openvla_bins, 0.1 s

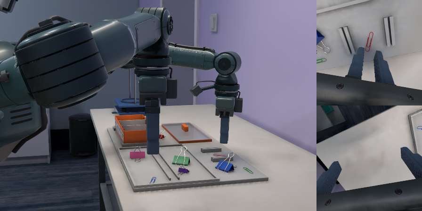R -11 61 774, 0 98 18, -4 -18 98, 110. L 184 90 1152, -2 98 19, 22 -18 96, 19. Base. Camera 1157, 0 -98 -18

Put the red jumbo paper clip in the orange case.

128 128 128 128 128 128 255 130 134 129 128 128 129 45 128 128 128
